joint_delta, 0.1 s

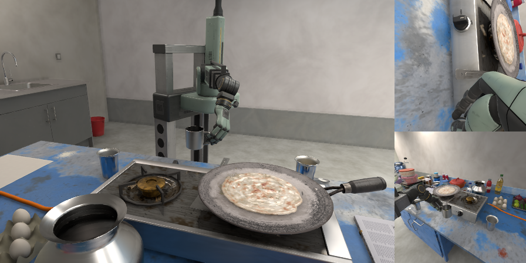R joints 44 89 52 52 -21 -61 -23, 414 -457 146, -47 -33 -82, 83 -48 -28, 0, tips 16 41 123, 22 59 126, 3 52 125, -11 40 115. Torso joints 670. Camera 1009 -1229 496, -62 72 -31, 75 66 1

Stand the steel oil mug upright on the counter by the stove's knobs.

R514443494494486571517500t500512495i499491497m501495497r501498499
